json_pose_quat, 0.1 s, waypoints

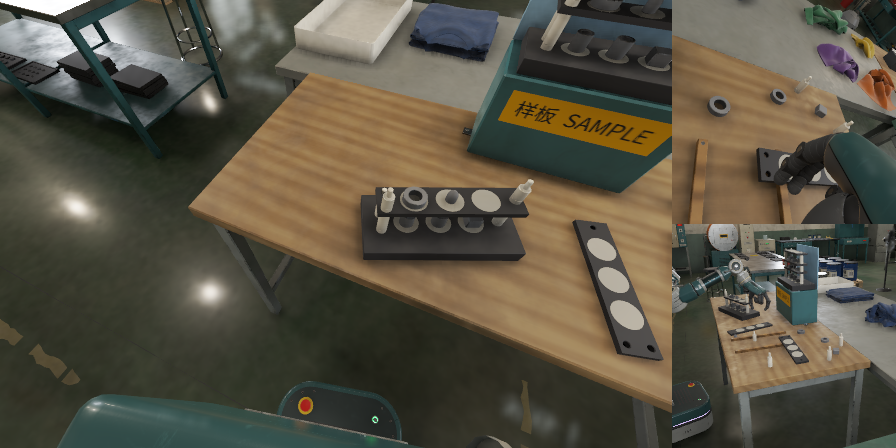R 391 -618 175, -1 2 -100, 71 -71 -2, 55, tips 15 12 125, 24 81 126, 7 81 125, -10 40 66, -22 40 59. Base. Camera 121 5 504, 54 10 -83, 17 -99 -1
{"arm": {"position": [0.391, -0.618, 0.175], "rotation": [0.009, -0.924, -0.383, -0.001], "gripper": 0.055, "thumb": [0.015, 0.012, 0.125], "index": [0.024, 0.081, 0.126], "middle": [0.007, 0.081, 0.125], "ring": [-0.010, 0.040, 0.066], "little": [-0.022, 0.040, 0.059]}, "base": [0.000, 0.000, 0.000]}

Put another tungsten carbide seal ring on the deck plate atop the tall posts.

{"arm": {"gripper": 0.054, "middle": [0.007, 0.082, 0.125], "little": [-0.021, 0.040, 0.059]}, "base": [-0.009, -0.038, 0.000]}
